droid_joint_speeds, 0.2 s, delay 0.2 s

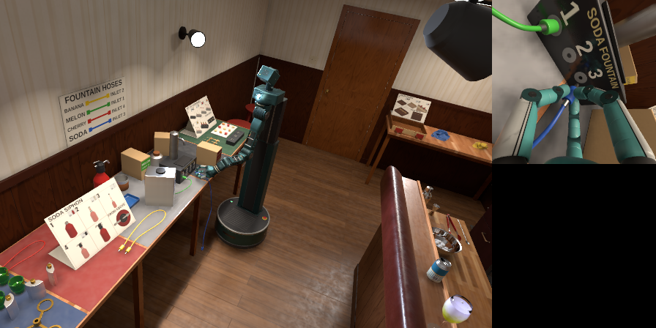R joints 7 11 91 -28 -60 117, 527 -230 915, 12 -91 -40, -80 -33 51, 11, tips 0 -17 151, 7 4 149, -14 8 151. Torso joints 714. Base. Camera 2091 828 2223, -78 -34 -53, -48 86 16

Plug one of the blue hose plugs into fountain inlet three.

[0.00, 0.00, 0.00, 0.00, 0.00, 0.00, 1.00, 0.000, 0.009, -0.005, 0.000, 0.000, 0.000, 0.015, -0.005, -0.010, 0.000, 0.000, 0.000, 0.00]
